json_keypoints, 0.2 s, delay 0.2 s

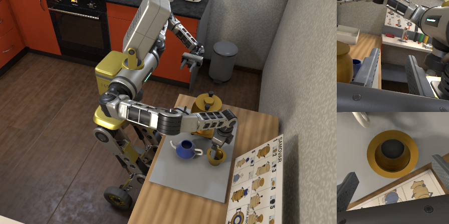R 518 -82 122, 0 0 -100, 24 97 0, 110. L 230 231 277, 1 -99 12, -100 -1 0, 40. Base. Camera 550 -925 1202, -23 65 -73, 93 38 5
{"right": {"points": [518.8, -82.2, 242.4, 502.9, -145.3, 122.5, 533.6, -19.0, 122.4]}, "left": {"points": [228.7, 350.5, 262.3, 199.8, 231.2, 277.0, 259.5, 231.6, 276.8]}, "base": [0.0, 0.0, 0.000]}

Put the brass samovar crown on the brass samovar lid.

{"right": {"points": [517.7, -81.8, 237.8, 501.8, -144.8, 117.9, 532.8, -18.6, 117.8]}, "left": {"points": [228.6, 350.5, 262.1, 199.6, 231.2, 276.8, 259.3, 231.6, 276.6]}, "base": [-0.1, 0.0, 0.000]}
